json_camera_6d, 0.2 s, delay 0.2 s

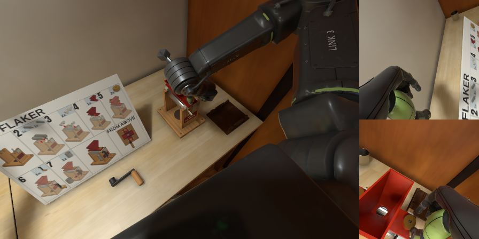R 59 -77 568, -10 43 90, 80 -50 33, 17, tips 13 23 124, 15 67 125, 7 44 74, -10 40 66, -22 39 59. L -516 -71 393, -1 55 83, -23 81 -54, 25, tips 15 -19 125, 15 -74 125, 7 -43 74, -10 -41 66, -21 -39 60. Base. Head -29 56. Camera 1419, 0 -56 -83
{"right": {"position": [0.059, -0.077, 0.568], "rotation": [-0.594, -0.750, 0.292, 0.798, -0.503, 0.331], "gripper": 0.017, "thumb": [0.013, 0.023, 0.124], "index": [0.015, 0.067, 0.125], "middle": [0.007, 0.044, 0.074], "ring": [-0.010, 0.040, 0.066], "little": [-0.022, 0.039, 0.059]}, "left": {"position": [-0.516, -0.071, 0.393], "rotation": [0.973, 0.200, -0.118, -0.232, 0.809, -0.540], "gripper": 0.025, "thumb": [0.015, -0.019, 0.125], "index": [0.015, -0.074, 0.125], "middle": [0.007, -0.043, 0.074], "ring": [-0.010, -0.041, 0.066], "little": [-0.021, -0.039, 0.060]}, "base": [0.000, 0.000, 0.000], "head": [-0.507, 0.979]}

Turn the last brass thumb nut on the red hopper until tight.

{"right": {"position": [0.032, -0.091, 0.578], "rotation": [-0.592, -0.751, 0.291, 0.799, -0.503, 0.329], "gripper": 0.015, "thumb": [0.017, 0.027, 0.125], "index": [0.015, 0.068, 0.125], "middle": [0.007, 0.044, 0.074], "ring": [-0.010, 0.040, 0.066], "little": [-0.021, 0.039, 0.059]}, "left": {"position": [-0.517, -0.072, 0.395], "rotation": [0.973, 0.200, -0.119, -0.232, 0.808, -0.541], "gripper": 0.024, "thumb": [0.015, -0.019, 0.125], "index": [0.015, -0.074, 0.125], "middle": [0.006, -0.044, 0.074], "ring": [-0.010, -0.041, 0.065], "little": [-0.021, -0.039, 0.059]}, "base": [0.000, 0.000, 0.000], "head": [-0.507, 0.979]}
